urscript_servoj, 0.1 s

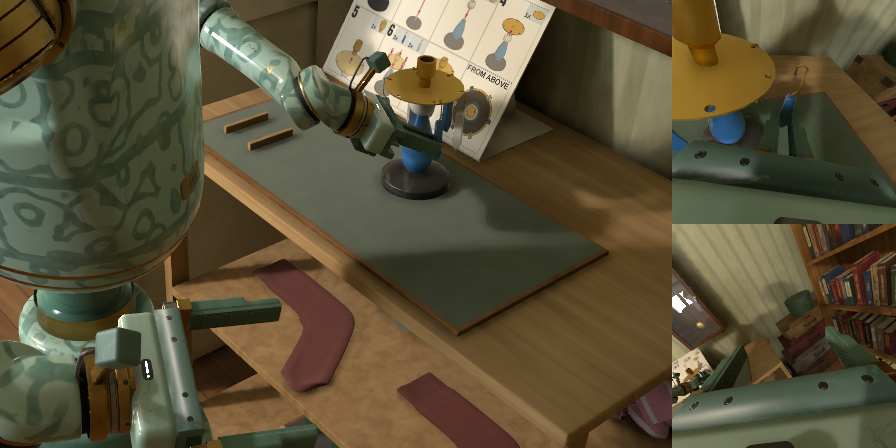R joints -52 46 41 125 -40 32 -86, 359 -391 1085, 87 49 -7, 46 -85 -25, 110. L joints -22 41 -16 116 -24 -61 -76, 383 401 856, 81 39 -44, 43 -90 1, 13. Torso joints 388. Base. Camera 513 -1008 1656, -15 81 -56, 98 21 4
servoj([-0.9067, 0.8004, 0.7217, 2.1846, -0.6904, 0.5520, -1.5020]) # right
rq_move(0) # right
servoj([-0.3778, 0.7220, -0.2764, 2.0238, -0.4114, -1.0704, -1.3181]) # left
rq_move(224) # left
set_torso([0.388])
set_base([0.000, 0.000, 0.0000])

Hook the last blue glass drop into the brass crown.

servoj([-0.3839, 0.7287, -0.2718, 2.0194, -0.4180, -1.0663, -1.3140]) # left
rq_move(255) # left
set_base([0.000, 0.000, -0.0003])
